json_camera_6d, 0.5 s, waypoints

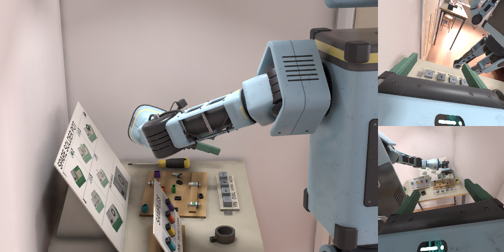R 546 -110 1776, -99 8 7, 2 -46 89, 110. L 75 52 1916, 93 31 19, 8 35 -93, 110. Base. Camera 955, 1 -92 -40
{"right": {"position": [0.546, -0.110, 1.776], "rotation": [-0.100, -0.886, -0.452, 0.022, -0.456, 0.890], "gripper": 0.110}, "left": {"position": [0.075, 0.052, 1.916], "rotation": [0.354, -0.884, -0.305, 0.076, 0.353, -0.933], "gripper": 0.110}, "base": [0.000, 0.000, 0.000]}

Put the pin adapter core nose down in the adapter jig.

{"right": {"position": [0.546, -0.110, 1.776], "rotation": [-0.100, -0.886, -0.453, 0.022, -0.457, 0.889], "gripper": 0.110}, "left": {"position": [0.003, 0.111, 1.894], "rotation": [0.506, -0.782, -0.364, -0.048, 0.396, -0.917], "gripper": 0.110}, "base": [0.000, 0.000, 0.000]}
